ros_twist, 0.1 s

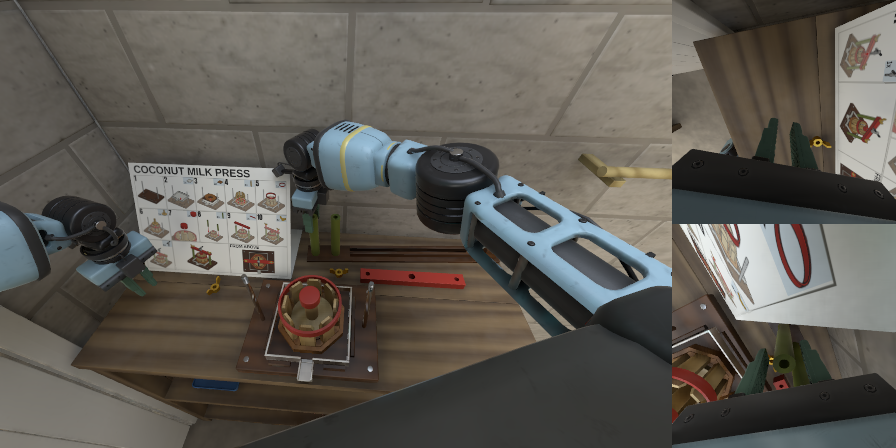R 631 -96 141, 0 0 -100, 87 -50 0, 44. L 563 308 110, 0 1 -100, 73 -68 -1, 18. Base. Head -16 45. Camera 145 -22 617, 68 -19 -71, -27 -96 0

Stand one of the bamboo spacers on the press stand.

right_twist: {linear: {x: 0.000, y: 0.000, z: 0.000}, angular: {x: 0.00, y: 0.00, z: 0.00}}
right_gripper: {position: 0.004}
left_twist: {linear: {x: 0.000, y: 0.000, z: 0.000}, angular: {x: 0.00, y: 0.00, z: 0.00}}
left_gripper: {position: 0.018}
cmd_vel: {linear: {x: 0.000, y: 0.000}, angular: {z: 0.00}}
head: {pan: 0.00, tilt: 0.00}
